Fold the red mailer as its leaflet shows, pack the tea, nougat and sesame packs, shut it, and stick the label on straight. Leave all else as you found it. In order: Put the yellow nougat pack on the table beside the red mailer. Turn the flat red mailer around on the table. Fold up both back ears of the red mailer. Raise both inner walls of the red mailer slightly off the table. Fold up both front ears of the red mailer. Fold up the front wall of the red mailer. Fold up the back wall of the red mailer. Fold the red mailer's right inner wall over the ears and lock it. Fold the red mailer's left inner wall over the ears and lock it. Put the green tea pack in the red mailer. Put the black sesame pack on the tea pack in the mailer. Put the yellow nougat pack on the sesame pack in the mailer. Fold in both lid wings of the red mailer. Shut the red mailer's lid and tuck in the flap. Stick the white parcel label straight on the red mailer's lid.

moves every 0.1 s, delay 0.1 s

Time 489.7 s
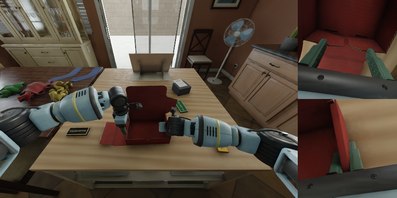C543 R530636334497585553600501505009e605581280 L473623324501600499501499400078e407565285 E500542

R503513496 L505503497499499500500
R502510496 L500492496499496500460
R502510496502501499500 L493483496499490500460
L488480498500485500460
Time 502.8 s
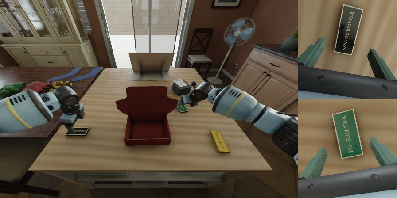C543 R565623373490587548598500522086e611568281 L402624325474597499497500600086e376559261 E500542

R497526517 L489527499
R499521508501499500500e486506504 L495521499e501504500
R500517502 L499515499
R501512501 L500511500
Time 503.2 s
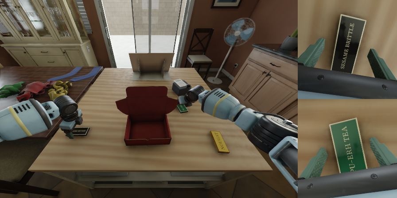C543 R564634381489587549598500522086e601572285 L397636324474597499498500600086e376563259 E500542

R500508500 L500508500
hold
hold
R500501500500501500497 L500500500500500500497
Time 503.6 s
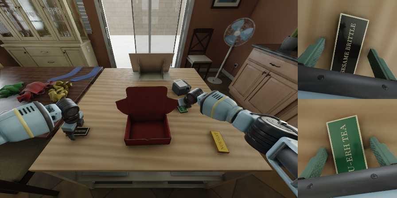C543 R564637382489586549597500522086e599573285 L396639324474597499498500600086e376564259 E500542

L500500500500500500496
R500501500500500500497
L500500500500500500497
R500501500500500500497
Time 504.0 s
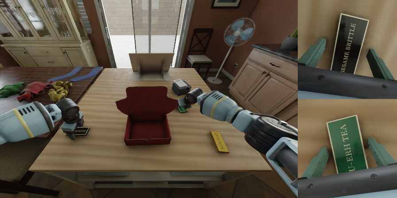C543 R564637382489586549598500522079e599574285 L396639324474597499498500600079e376564259 E500542

L500500500500500500497
R501501500500500500497
L500500500500500500497
R501501500500500499497
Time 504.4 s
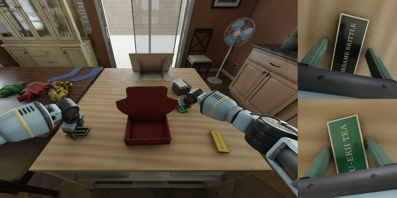C543 R564637382489586549598500522073e600574285 L396639324474597499498500600076e376564259 E500542

L500500500500500500497
R501501501500500500497
L500500500500500500497
R501501501500500499497
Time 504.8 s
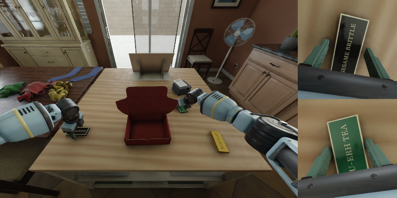C543 R564637382488586549597500522067e600574285 L396639324474597499498500600067e376564259 E500542

L501500500500500500497
R501501500500500500497
L500500501500500500497
R501501500500500500497
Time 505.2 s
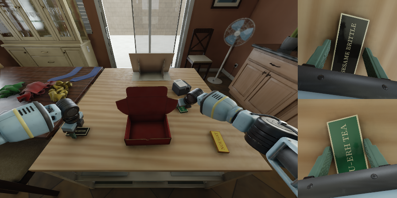C543 R564637381488586549597500522062e600574285 L397639324474597499498500600061e376564259 E500542

L500500500500500500497
R500501500500500499497
L500500500500500500497
hold
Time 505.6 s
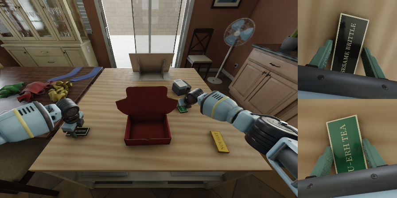C543 R564637382489586549597500522058e600574285 L396639324474597499498500600058e376564259 E500542

L500500500500500500497
hold
L500500500500500500497
hold
